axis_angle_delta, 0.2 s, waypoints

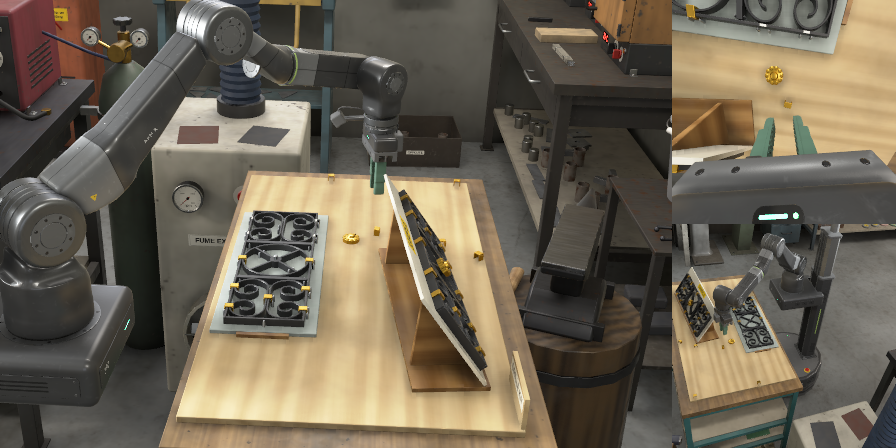R 608 416 129, -1 -1 -100, -23 97 -1, 24. Base. Camera 577 -1251 858, -3 90 -44, 100 4 3

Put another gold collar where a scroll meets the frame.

position: 0.3 0.4 -3.5; rotation: 0.01 -0.05 -1.00 9.0
base: 0.0 0.0 0.0
